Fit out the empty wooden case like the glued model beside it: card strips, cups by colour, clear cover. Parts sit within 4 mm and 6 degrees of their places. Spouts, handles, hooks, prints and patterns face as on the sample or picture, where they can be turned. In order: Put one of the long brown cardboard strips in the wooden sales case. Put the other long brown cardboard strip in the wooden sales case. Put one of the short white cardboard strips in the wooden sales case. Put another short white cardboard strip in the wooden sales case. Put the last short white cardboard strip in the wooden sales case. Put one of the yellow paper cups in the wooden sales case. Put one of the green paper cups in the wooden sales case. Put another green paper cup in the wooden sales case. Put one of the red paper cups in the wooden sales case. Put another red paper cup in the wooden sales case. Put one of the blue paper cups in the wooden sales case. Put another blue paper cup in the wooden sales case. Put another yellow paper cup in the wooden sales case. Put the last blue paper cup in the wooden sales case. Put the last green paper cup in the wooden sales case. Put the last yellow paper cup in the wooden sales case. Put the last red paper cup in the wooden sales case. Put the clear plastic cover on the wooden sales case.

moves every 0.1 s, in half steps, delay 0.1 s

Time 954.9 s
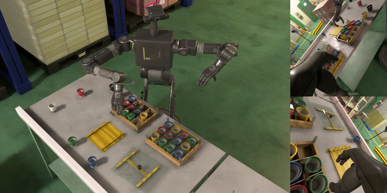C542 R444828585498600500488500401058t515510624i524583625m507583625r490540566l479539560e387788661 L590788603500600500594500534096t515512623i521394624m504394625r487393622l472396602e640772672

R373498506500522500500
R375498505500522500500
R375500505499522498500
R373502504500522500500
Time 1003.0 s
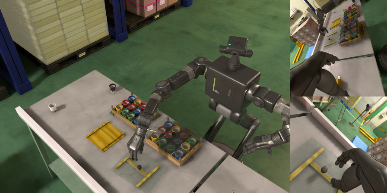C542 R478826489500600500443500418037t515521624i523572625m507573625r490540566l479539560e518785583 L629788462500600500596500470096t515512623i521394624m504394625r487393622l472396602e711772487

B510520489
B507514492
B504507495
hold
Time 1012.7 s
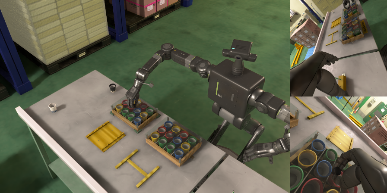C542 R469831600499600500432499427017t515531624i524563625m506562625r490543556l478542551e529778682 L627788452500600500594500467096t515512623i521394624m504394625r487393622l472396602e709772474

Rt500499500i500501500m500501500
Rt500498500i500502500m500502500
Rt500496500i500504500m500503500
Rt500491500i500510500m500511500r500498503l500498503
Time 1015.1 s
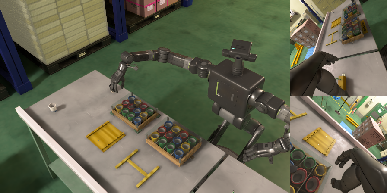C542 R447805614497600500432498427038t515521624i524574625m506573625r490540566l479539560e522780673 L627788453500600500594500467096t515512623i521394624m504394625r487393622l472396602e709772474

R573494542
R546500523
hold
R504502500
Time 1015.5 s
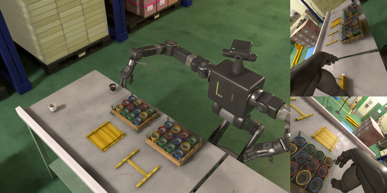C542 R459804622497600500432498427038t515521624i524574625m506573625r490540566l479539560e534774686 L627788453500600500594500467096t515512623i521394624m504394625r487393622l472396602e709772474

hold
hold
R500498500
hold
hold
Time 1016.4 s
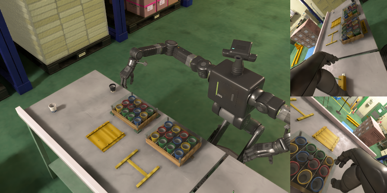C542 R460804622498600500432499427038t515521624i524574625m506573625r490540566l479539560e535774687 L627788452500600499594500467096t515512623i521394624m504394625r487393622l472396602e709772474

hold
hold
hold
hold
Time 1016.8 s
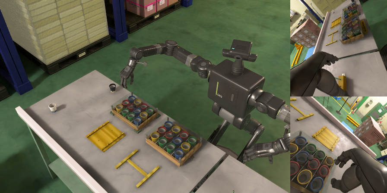C542 R460804622498600500432499427038t515521624i524574625m506573625r490540566l479539560e535774687 L627788452500600499594500467096t515512623i521394624m504394625r487393622l472396602e709772474

done
